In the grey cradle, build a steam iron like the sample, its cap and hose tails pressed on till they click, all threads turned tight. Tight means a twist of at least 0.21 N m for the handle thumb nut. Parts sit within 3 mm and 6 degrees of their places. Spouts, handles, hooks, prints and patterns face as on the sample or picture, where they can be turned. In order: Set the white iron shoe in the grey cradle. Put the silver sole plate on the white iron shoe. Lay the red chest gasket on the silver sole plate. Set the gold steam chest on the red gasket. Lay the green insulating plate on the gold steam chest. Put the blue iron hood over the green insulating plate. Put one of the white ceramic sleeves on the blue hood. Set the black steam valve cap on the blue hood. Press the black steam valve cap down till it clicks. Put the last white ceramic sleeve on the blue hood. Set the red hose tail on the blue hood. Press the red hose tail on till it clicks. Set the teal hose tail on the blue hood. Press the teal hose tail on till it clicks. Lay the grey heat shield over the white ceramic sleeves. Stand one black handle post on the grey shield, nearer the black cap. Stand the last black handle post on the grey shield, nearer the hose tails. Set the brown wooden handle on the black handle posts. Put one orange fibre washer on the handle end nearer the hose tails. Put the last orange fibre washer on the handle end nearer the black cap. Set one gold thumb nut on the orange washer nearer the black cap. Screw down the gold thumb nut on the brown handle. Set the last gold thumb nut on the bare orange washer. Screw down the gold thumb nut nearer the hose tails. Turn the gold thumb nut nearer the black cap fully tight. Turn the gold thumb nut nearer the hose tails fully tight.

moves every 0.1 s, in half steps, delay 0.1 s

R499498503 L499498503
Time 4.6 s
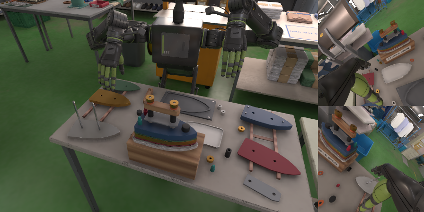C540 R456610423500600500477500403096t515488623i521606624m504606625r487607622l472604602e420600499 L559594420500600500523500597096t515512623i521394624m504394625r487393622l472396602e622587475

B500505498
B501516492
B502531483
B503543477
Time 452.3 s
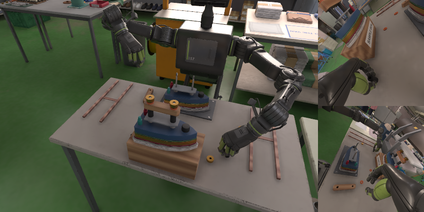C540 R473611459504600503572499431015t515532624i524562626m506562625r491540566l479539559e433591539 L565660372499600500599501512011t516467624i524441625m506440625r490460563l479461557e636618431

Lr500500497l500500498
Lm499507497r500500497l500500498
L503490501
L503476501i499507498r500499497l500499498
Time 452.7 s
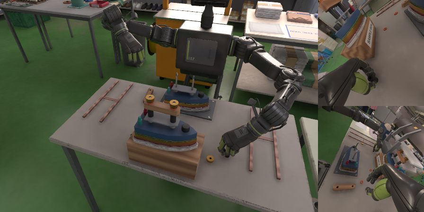C540 R473611459504600503572499431015t515532624i524562626m506562625r491540566l479539559e433591539 L565660372499600500599501512011t516467624i523441625m506441625r490460560l479461554e636618431

L498462513
L489450532500502500500
L483444554500506500500r499499499l500499499
L475440572500508500500
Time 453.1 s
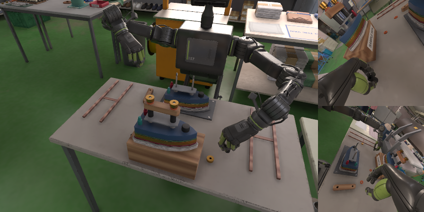C540 R473611459504600503572499431015t515532624i524562626m506562625r491540566l479539559e433591539 L564653375499600500599501511011t516467624i524441625m506441625r490459557l479460552e637615431

L472442583501510502500e524474509
L470444587501510502500r500499499l500499499e518470508
L472444586501508502500
L472446586501508502500
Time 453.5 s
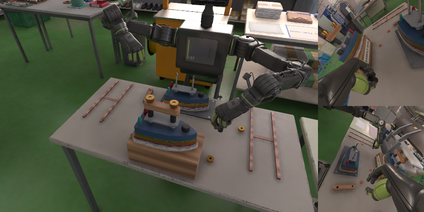C540 R473611459503600502572499431015t515532624i524562626m506562625r491540566l479539559e433590539 L557641392499600499600501504011t516467624i524442625m506441625r490458557l478459552e642609433

L471442584501510502500
L472444586500510500500
L472442586501510502500
L472442586501510502500e489466502
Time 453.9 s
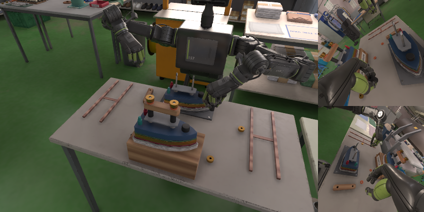C540 R473611459504600503572499431015t515532624i524562626m506562625r491540566l479539559e433590539 L551629410498600499600502497011t516467624i524442625m506441625r490458556l478458551e643605434

L471444584501510502500
L471444584501508502500
L472444586501508502500
L472444586501510502500
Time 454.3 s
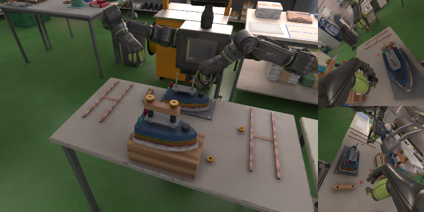C540 R473611459504600503572499431015t515532624i524562626m506562625r491540566l479539559e433591539 L544617429497600500599503490011t516467624i524442625m506441625r490458556l478458551e639597434

L475452580500510500500
L477466571500508500500
L484488551501506502500e485480502
L495510526
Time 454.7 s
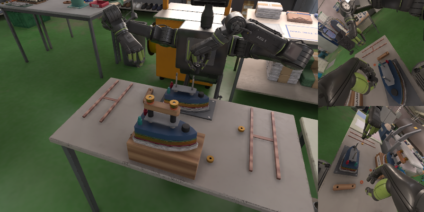C540 R472611459504600503572499431015t515532624i524562626m506562625r491540566l479539559e433591539 L538607446497600500599503484011t516467624i524442625m506441625r490458556l478458551e632590434

L502516508
L503512501
L502504499
hold
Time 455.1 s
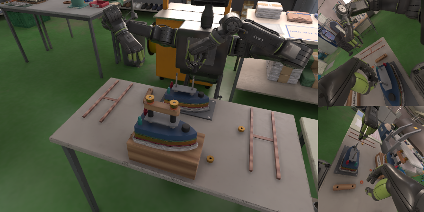C540 R473611459504600503572499431015t515532624i524562626m506562625r491540566l479539559e433591539 L537610449496600501598504482011t516467624i524442625m506441625r490458556l478458551e632590434

hold
hold
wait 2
L503510501502500499500
L504524502
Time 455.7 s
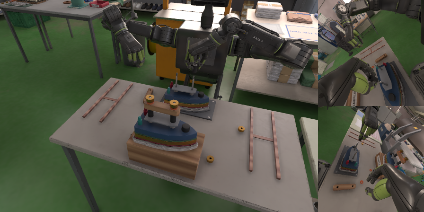C540 R472611459504600503572499431015t515532624i524562626m506562625r491540566l479539559e433591539 L537610449496600501598504482011t516467624i524442625m506441625r490458556l478458551e633590434

L504526502502500499500
L504520502502500499500
L501516502
L501514502
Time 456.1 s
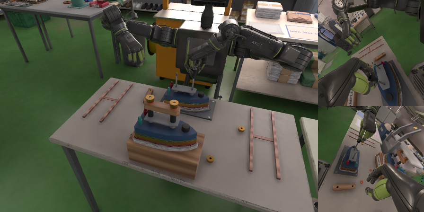C540 R473611459504600503572499431015t515532624i524562626m506562625r491540566l479539559e433591539 L537616449497600502598503483011t516467624i524442625m506441625r490458556l478458551e633593433

hold
L503502501
hold
hold
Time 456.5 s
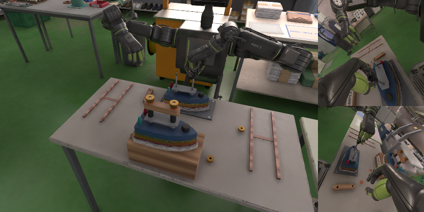C540 R472611459504600503572499431015t515532624i524562626m506562625r491540566l479539559e433591539 L537617449497600502598503482011t516467624i524442625m506441625r490458556l478458551e633594433

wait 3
L503510501
L503522501
L503534501
L503542501t500487496i498508497r500499500
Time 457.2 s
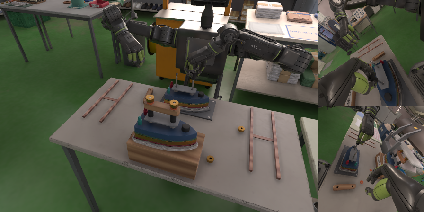C540 R472611459504600503572499431015t515532624i524562626m506562625r491540566l479539559e433591539 L537620449497600502598503482010t516467624i524442625m506441625r490458556l478458551e634595433

L503544501
L503544501e509516499
L501538502
L501532502
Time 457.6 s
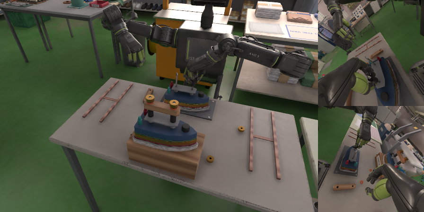C540 R473611459504600503572499431015t515532624i524562626m506562625r491540566l479539559e433591539 L537629449497600502598503483010t515467624i523442625m506441625r490457556l478458551e635600432

L503524501
L503514501
L503506501
hold
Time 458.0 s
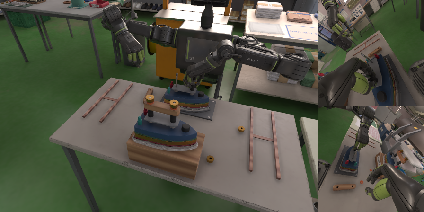C540 R473611459504600503572499431015t515532624i524562626m506562625r491540566l479539559e433591539 L537635449497600502598503483010t515467624i523442625m505441624r490457556l478458551e636602432

hold
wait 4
Lt499488496i499507497m500505498
Lt500495499i500503499m500502499
Lt500501500i500499500m500499500
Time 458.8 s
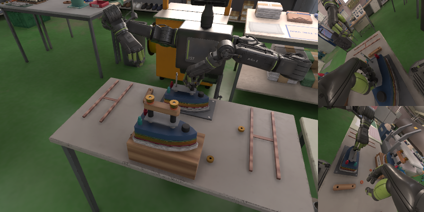C540 R473611459504600502572499431015t515532624i524562626m506562625r491540566l479539559e433591539 L537635450497600502598504483010t515467624i523442625m505441624r490457556l478458551e636602432

Lt500503500i500497500m500498500
Lt500505500i499496500m500496500
Lt500507500i500491500m500492500r500502502l500501501
Lt500505500i500492500r500501504l501502505
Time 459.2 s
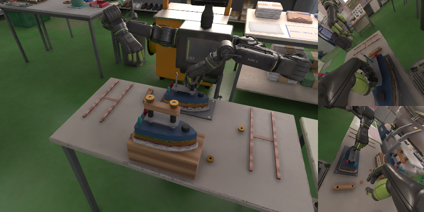C540 R472611459504600503572499431015t515532624i524562626m506562625r491540566l479539559e433591539 L537635449497600502598503483016t515470624i523439625m505438625r490457556l478458551e636603432

Lr500503505l500501503
Li500499500r500501506l501501506
Lm501499501
Lr500499503l501501504
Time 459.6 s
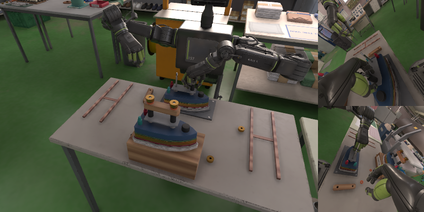C540 R473611459504600503572499431015t515532624i524562626m506562625r491540566l479539559e433591539 L537636449497600502598503483028t515475624i524431625m505432625r490460561l478460555e636603432

Lr500500502
Lr500500502
Rt500497500i500503500m500502500
R500502493500504500500t500488500i500512500m500512500 L501488502
R498506480500508500500i500512500 L501474502
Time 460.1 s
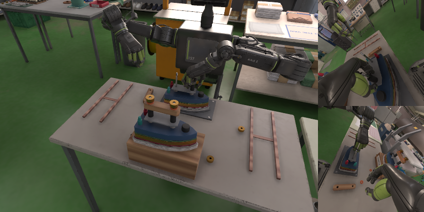C540 R472611459504600502572499430018t515530624i524564626m506563625r491540566l479539559e433591539 L537635449497600502598503483029t515475624i523432625m506431626r490460566l479461559e636603432

R497514463500514500500 L503454501
R494520443498520501500 L503434501
R492528426499528503500 L502416499
R490532416499534503500e512486453 L503404498e486450508
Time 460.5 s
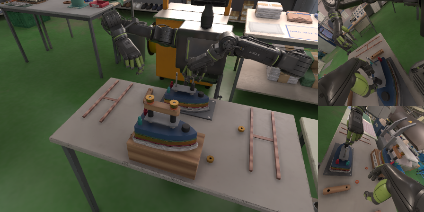C540 R471615449504600502563499422039t514520624i524574626m506574625r491540566l479539559e434590535 L537624449497600502598503483029t515475624i523432625m506431626r490460566l479461559e635599432

R492534412498534501500e516484451 L522412482500496500500
R493536413497534502500 L545434462502492499500
R495536417498536504500 L563464442502490499500
R498534422499536503500 L574492432502488499500
